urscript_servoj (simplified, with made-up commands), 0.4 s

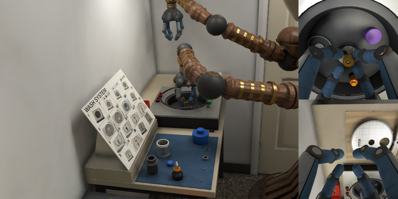R joints -13 119 82 60 68 110 -2, 736 -478 1168, 0 0 -100, -62 78 0, 33, tips 0 -26 179, 27 0 179, 0 26 179, -27 0 179. L joints 20 104 -86 97 104 -92 -47, 637 -47 923, 0 0 -100, 56 83 0, 35, tips 0 27 179, 28 0 179, 0 -27 179, -27 0 179. Torso joints 96. Camera 507 1494 1679, 19 -88 -43, -98 -17 -10
right: servoj([-0.2204, 2.0753, 1.4288, 1.0386, 1.1902, 1.9281, -0.0264])
right: rq_move(212)
right: set_thumb([0.000, -0.026, 0.179])
right: set_index([0.027, 0.000, 0.179])
right: set_middle([0.000, 0.026, 0.179])
right: set_ring([-0.027, 0.000, 0.179])
left: servoj([0.3443, 1.8190, -1.5093, 1.6869, 1.8147, -1.5992, -0.8131])
left: rq_move(209)
left: set_thumb([0.000, 0.027, 0.179])
left: set_index([0.028, 0.000, 0.179])
left: set_middle([0.000, -0.027, 0.179])
left: set_ring([-0.027, 0.000, 0.179])
set_torso([0.096])

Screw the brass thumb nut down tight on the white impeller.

left: servoj([0.3428, 1.8387, -1.5304, 1.6835, 1.8348, -1.5818, -0.0761])
left: set_index([0.028, -0.001, 0.178])
left: set_middle([0.000, -0.027, 0.178])
left: set_ring([-0.027, -0.001, 0.178])
